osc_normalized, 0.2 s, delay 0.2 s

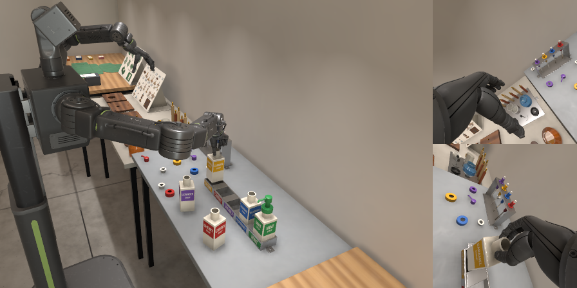R 584 -195 180, 0 -1 -100, 76 65 0, 22, tips 13 22 104, 20 56 105, 5 57 105, -8 35 48, -18 35 43. L 482 302 415, 0 0 -100, -100 0 0, 81, tips 13 10 103, 18 -89 104, 3 -90 105, -11 -90 102, -24 -88 86. Base. Camera -93 -1189 829, 50 74 -45, 84 -55 4

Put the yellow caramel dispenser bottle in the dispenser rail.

[0.000, -0.005, -0.064, -0.004, -0.012, 0.000, 0.81, 0.000, 0.000, 0.000, 0.000, 0.000, 0.000, 0.000, 0.000, 0.000, 0.000, 0.000, 0.000, 0.000, 0.000, 0.000, 0.000, 0.000, 0.000, 0.000, 0.000, 0.000, -1.00, 0.000, 0.000, 0.000, 0.000, 0.000, 0.000, 0.000, 0.000, 0.000, 0.000, 0.000, 0.000, 0.000, 0.000, 0.000, 0.000, 0.000, 0.000]
